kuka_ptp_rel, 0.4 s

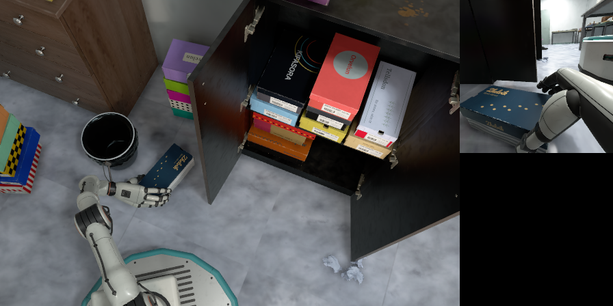R joints -19 92 54 -84 102 164, 644 -52 86, 32 -62 -72, -70 -66 26, 136, tips 22 -17 174, 30 151 176, 6 151 177, -18 152 172, -39 146 147. Torso joints 6. Base. Camera 2 -265 1871, 38 -9 -92, -21 -98 0

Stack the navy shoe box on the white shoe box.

PTP_REL {A1 0.02, A2 1.97, A3 -2.36, A4 -0.13, A5 0.31, A6 -0.46}
